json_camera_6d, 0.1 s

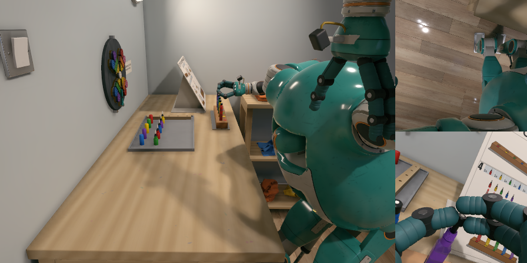R 100 -218 1468, -100 3 5, 1 -77 64, 0, tips 0 -11 130, 12 4 129, -12 9 131. L 237 -27 452, 0 94 35, -25 -34 91, 126, tips 0 75 145, 12 -74 147, -12 -74 147. Base. Camera 441, 0 -94 -35
{"right": {"position": [0.100, -0.218, 1.468], "rotation": [-0.059, -0.639, -0.767, 0.009, -0.769, 0.639], "gripper": 0.000, "thumb": [0.000, -0.011, 0.130], "index": [0.012, 0.004, 0.129], "middle": [-0.012, 0.009, 0.131]}, "left": {"position": [0.237, -0.027, 0.452], "rotation": [-0.969, 0.084, -0.233, -0.247, -0.341, 0.907], "gripper": 0.126, "thumb": [0.000, 0.075, 0.145], "index": [0.012, -0.074, 0.147], "middle": [-0.012, -0.074, 0.147]}, "base": [0.000, 0.000, 0.000]}

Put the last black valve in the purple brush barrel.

{"right": {"position": [0.100, -0.218, 1.469], "rotation": [-0.059, -0.639, -0.767, 0.008, -0.769, 0.639], "gripper": 0.000, "thumb": [0.000, -0.007, 0.127], "index": [0.012, 0.004, 0.129], "middle": [-0.012, 0.003, 0.128]}, "left": {"position": [0.237, -0.028, 0.452], "rotation": [-0.969, 0.084, -0.233, -0.247, -0.341, 0.907], "gripper": 0.126, "thumb": [0.000, 0.075, 0.145], "index": [0.012, -0.074, 0.147], "middle": [-0.012, -0.074, 0.147]}, "base": [0.000, 0.000, 0.000]}
